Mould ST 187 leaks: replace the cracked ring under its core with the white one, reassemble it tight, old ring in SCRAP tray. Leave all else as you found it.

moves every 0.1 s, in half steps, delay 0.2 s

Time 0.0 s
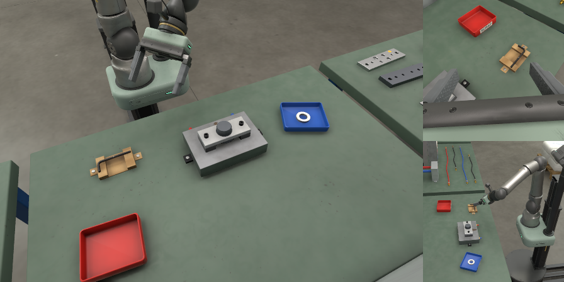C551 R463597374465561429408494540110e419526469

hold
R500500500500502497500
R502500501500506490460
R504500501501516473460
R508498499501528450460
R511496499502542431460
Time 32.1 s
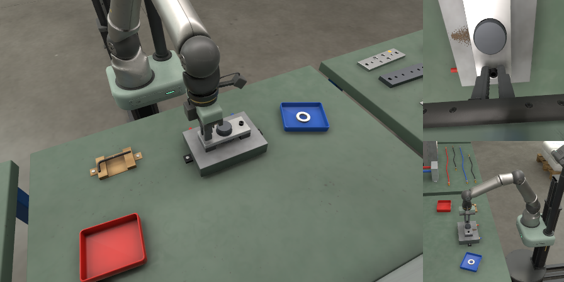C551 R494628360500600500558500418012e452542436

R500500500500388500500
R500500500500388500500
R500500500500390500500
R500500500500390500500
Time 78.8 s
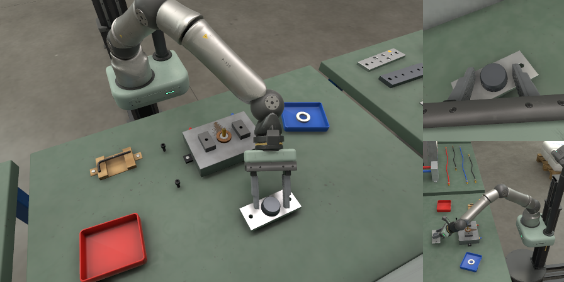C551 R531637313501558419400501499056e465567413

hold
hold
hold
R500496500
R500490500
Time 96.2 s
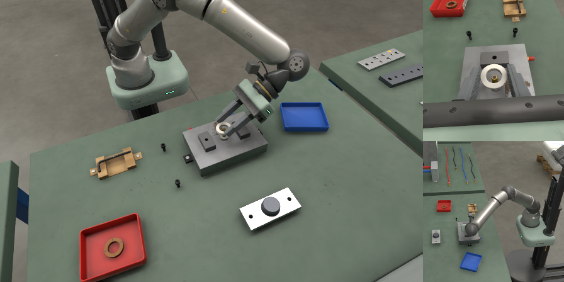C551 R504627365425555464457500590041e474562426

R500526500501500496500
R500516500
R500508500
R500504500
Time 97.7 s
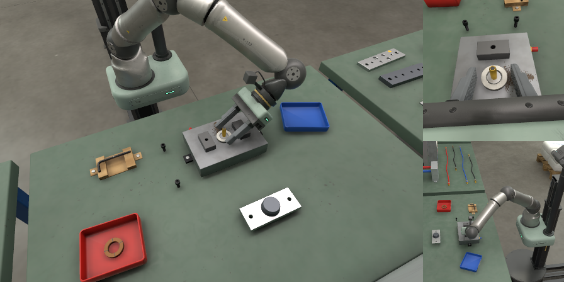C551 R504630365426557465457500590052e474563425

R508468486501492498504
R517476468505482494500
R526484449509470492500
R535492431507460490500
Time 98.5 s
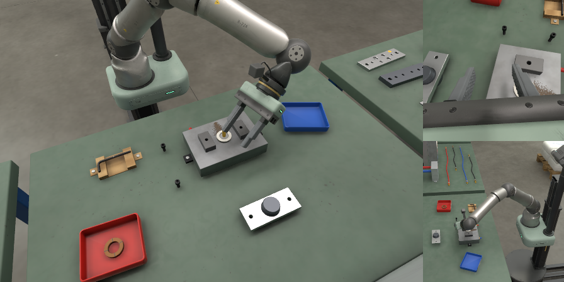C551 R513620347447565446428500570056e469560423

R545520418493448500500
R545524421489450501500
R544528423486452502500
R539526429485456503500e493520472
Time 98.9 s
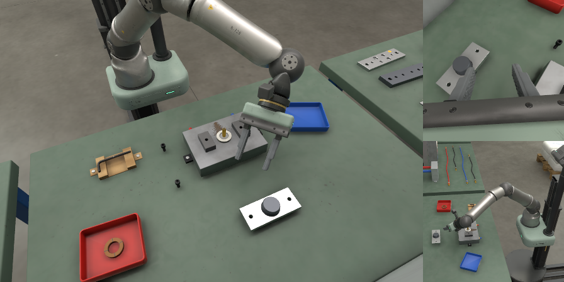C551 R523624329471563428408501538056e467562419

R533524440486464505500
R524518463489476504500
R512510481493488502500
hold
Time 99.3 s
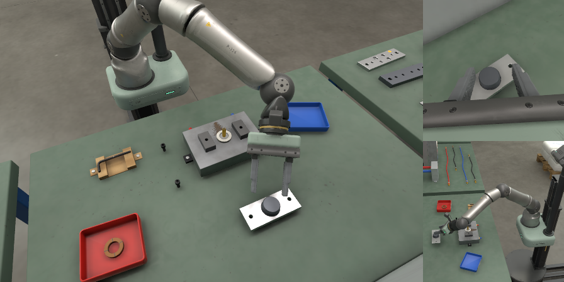C551 R530629315492555417400500510056e466566414

hold
R500502500
hold
hold
hold
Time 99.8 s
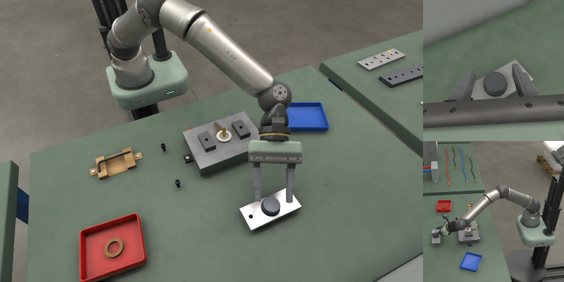C551 R531630313494553415400500507056e467567414

R500506500
R500514500
R500526500
R500534500
R500530500
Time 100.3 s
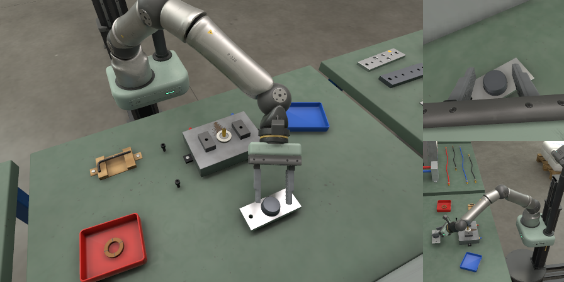C551 R531633313494553415400500507056e467568413

R500518500
R500506500500498500500
R500502500
hold
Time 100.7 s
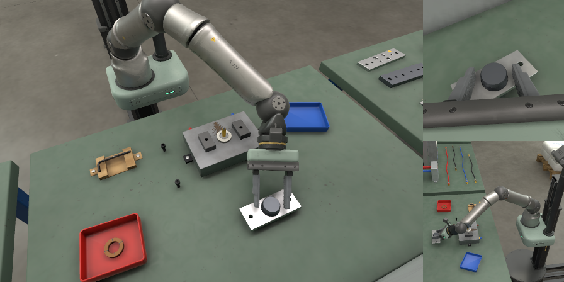C551 R531637313495553415400500506056e468569413

hold
R500500500500500500460
R500500500500500500460
R500500500500500500460
R500500500500500500490
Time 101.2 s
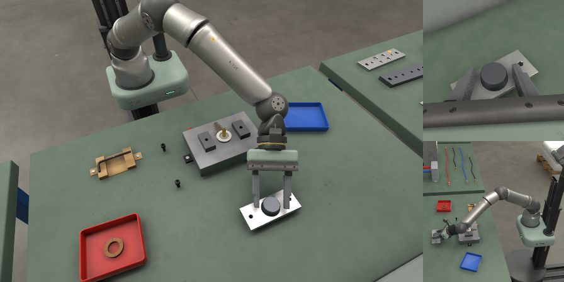C551 R531637313495553415400500506040e468569413

R500500500500500500490
R500500500500500500490
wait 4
R500490500
R499480502
R497472508
R491464516
R481454538
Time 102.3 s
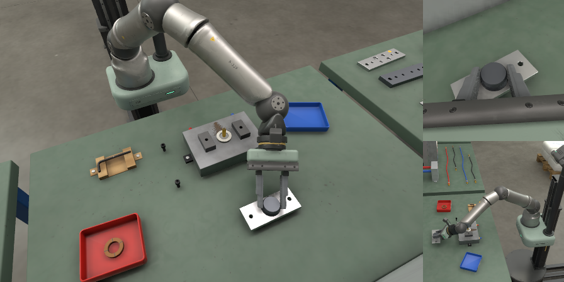C551 R531636314495554416400499506040e467568413

R468444561
R460436582
R452438592
R449442597498502499500
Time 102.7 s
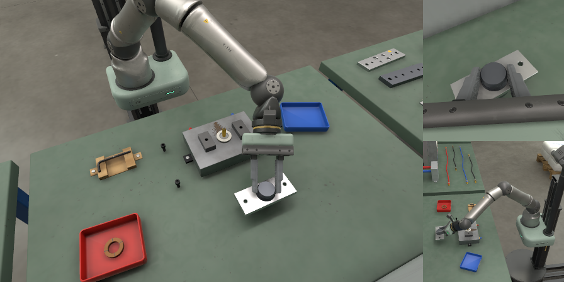C551 R526627324495554416400500506040e461554423

R449450597
R451462596
R451476594
R456492584
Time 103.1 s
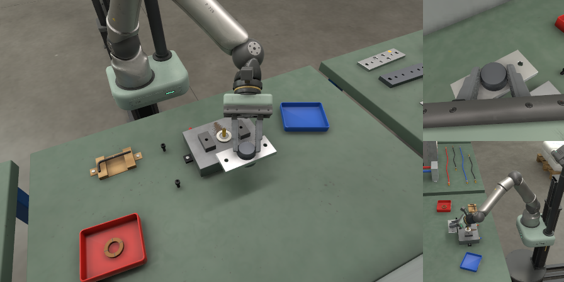C551 R515616345495554416400500506040e450540438

R462502572
R476504547
R486502525
R496498509
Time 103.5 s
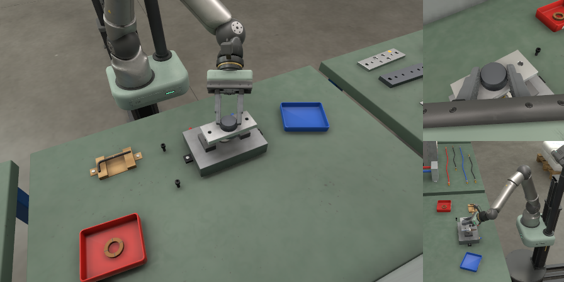C551 R507616362495554416400500506040e443534448

R499496504
hold
R500496503497500500500
hold
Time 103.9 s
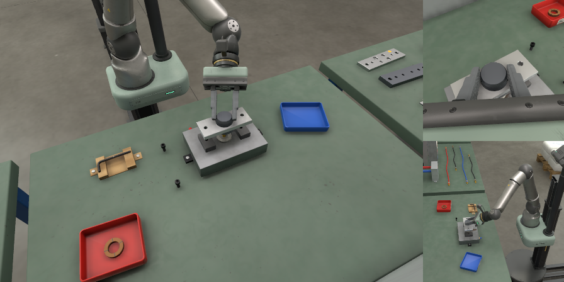C551 R506616364495554416400500506040e443534448

hold
R500496500
R500500500
R499508502
R499514502
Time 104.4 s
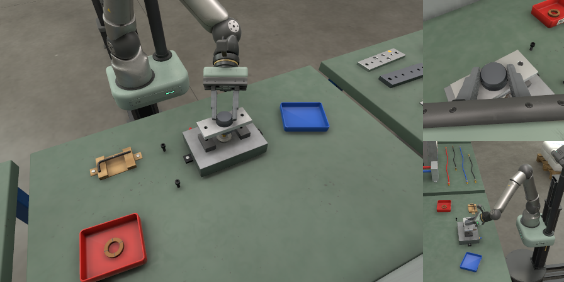C551 R506616364495553415400500506040e443534448

R500520503
R499524502499500502500
R499524502
R499518502500500500500
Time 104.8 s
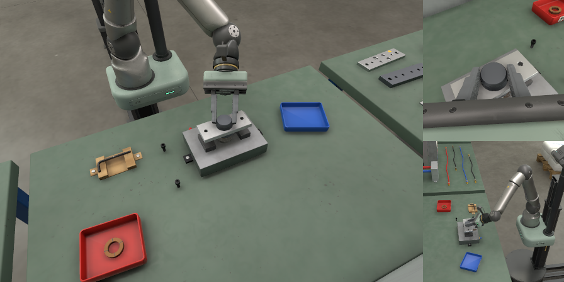C551 R506621364494553415400500506040e445535446

R499508502
R499502502
hold
R500502500500500500516
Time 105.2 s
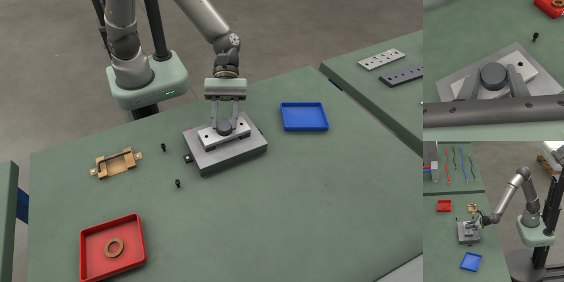C551 R506625364494553416400500506040e447536445

hold
hold
hold
hold
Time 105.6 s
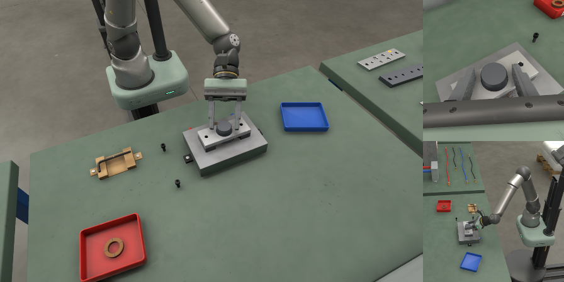C551 R506625364494553415400500506056e447536445

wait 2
R500496500
R500490500
R500478500
R500470500
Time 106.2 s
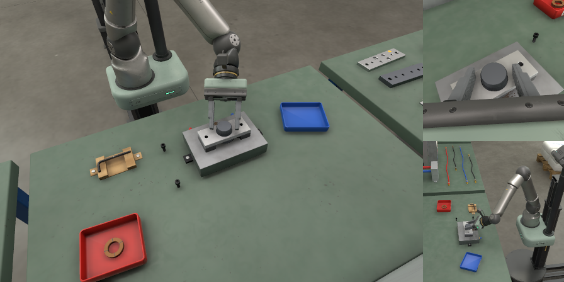C551 R506624364494553415400500506056e447536445

R496468499504500498500
R488476499508502496470
R471488498518506493500
R457498497529508489500
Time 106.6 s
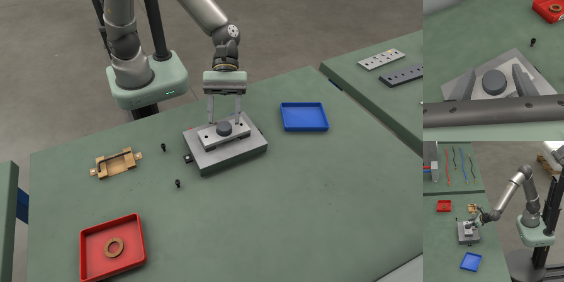C551 R504618363495556417400501507042e443534448

R442506496538510486500
R435514496542512484500
R434520495544514486500
R432524496545516487500
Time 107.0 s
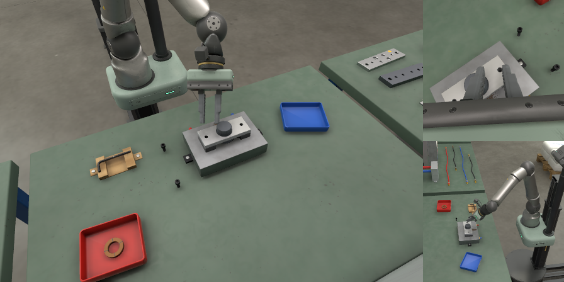C551 R493620363496576435402508516026e433531450

R433532499547518488500
R433536499546518490500
R433542499544518491500
R436542499546518492500
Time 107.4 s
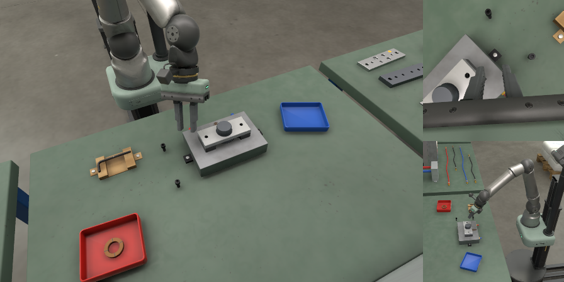C551 R478626362497594465406509532026e428531446

R440538499542516494500
R450532499534514496500e482518448
R467522500521510499500
R483512499513506500500
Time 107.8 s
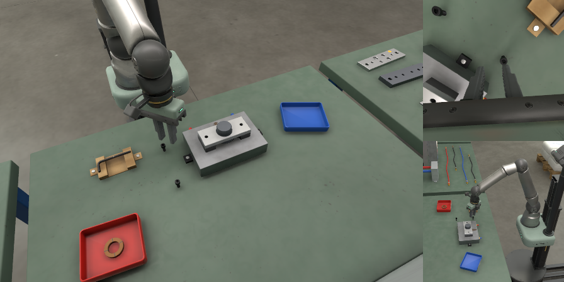C551 R465634362500600495411502545026e424534435

hold
hold
hold
R500504500
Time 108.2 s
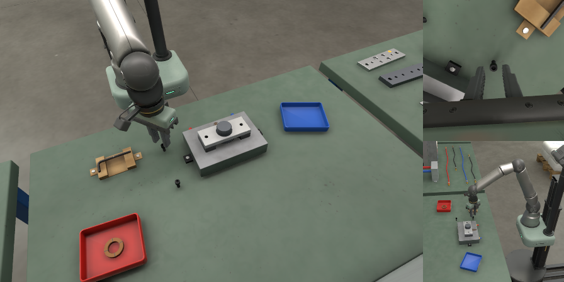C551 R462636362500600500412500547026e423535432

R500510500
R500518500
R500524500
R500520500
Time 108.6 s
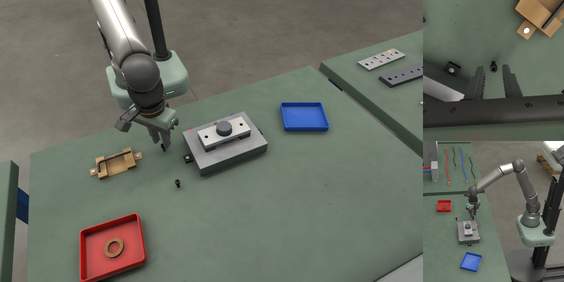C551 R462638362500600500412500547026e424536431

R500512500
hold
hold
R500500500500500500474
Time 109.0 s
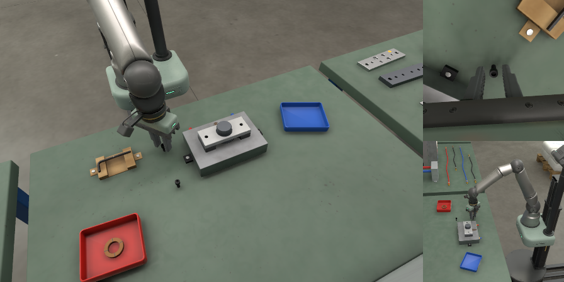C551 R462641362500600500412500547026e424537430

hold
hold
hold
hold
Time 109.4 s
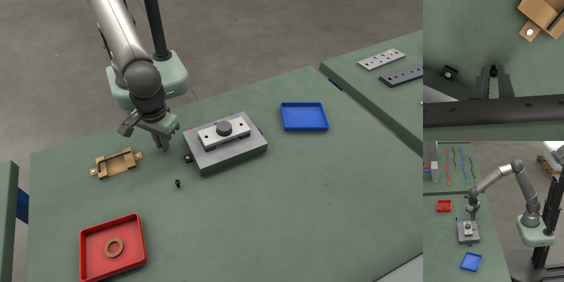C551 R463641362500600500412500547012e424537430

hold
R500492500
R502484501
R506478502500496500500
R516474502500494500500
R541460506500492500500
R569442512500490500500
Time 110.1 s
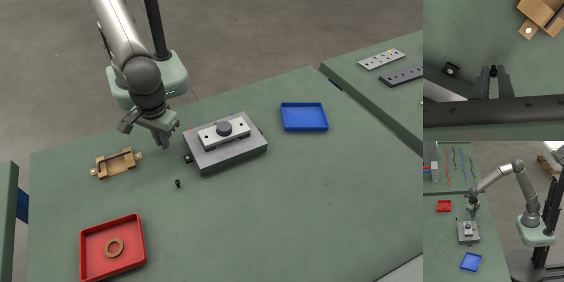C551 R463637363500600500411500546012e424536432

R590430514500488500500
R599426515500488500500
R605434517500488500500
R607448519500488500500
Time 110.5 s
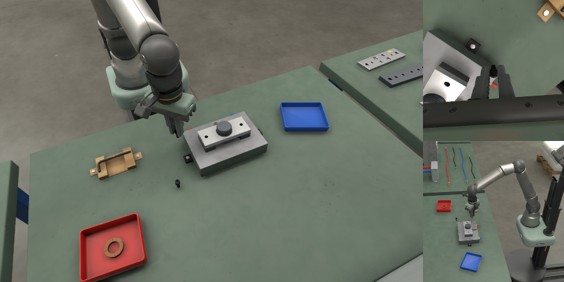C551 R479624365500600500408500538012e429536433

R605468517500488500500
R602488515500488500500
R592508515500488500500
R579524512500490500500
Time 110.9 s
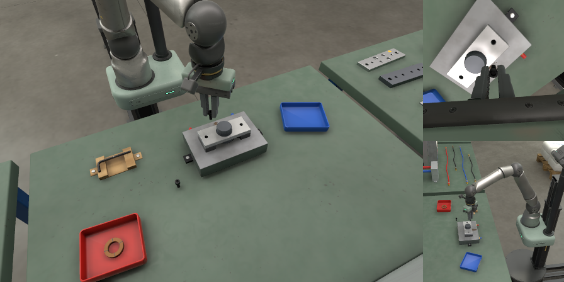C551 R503614368499600500405500530012e439541428

R551524509500490497500
R525522504500490497500
R506516502500494500500
R504514501500496500500
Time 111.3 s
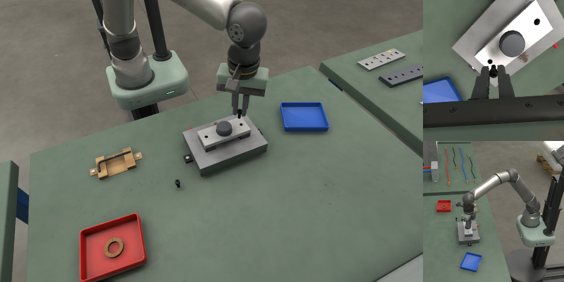C551 R517618371500600500402500522012e446545424

R500508500
R498506499
hold
hold
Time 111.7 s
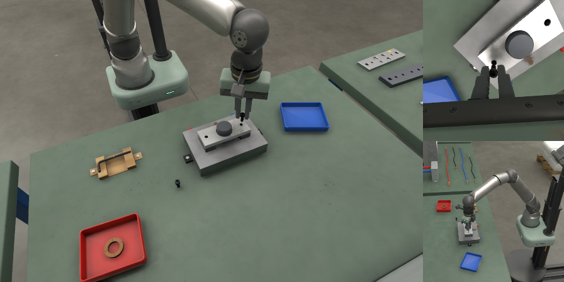C551 R518621371500600500402500519012e446546423

hold
R500502500
R500504500
R498512499
R498518499
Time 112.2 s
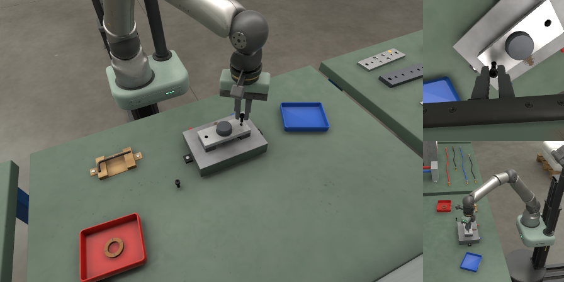C551 R518622371500600500402500519012e446546423

R498520499
R500518500
R500514500
R500508500
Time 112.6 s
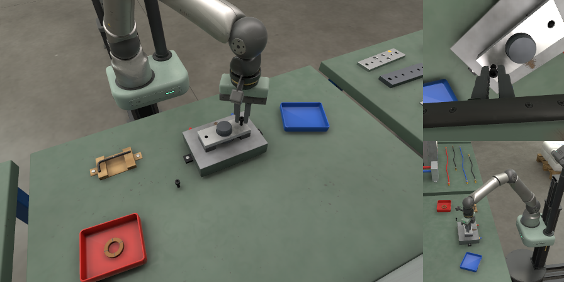C551 R517625370500600500402500519012e446546422

hold
R500502500500500500510
R500500500500500500509
hold
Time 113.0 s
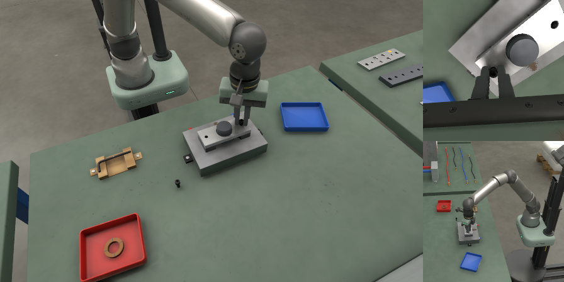C551 R517627370500600500402500519012e446547422

hold
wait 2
R500500500500500500479
hold
hold
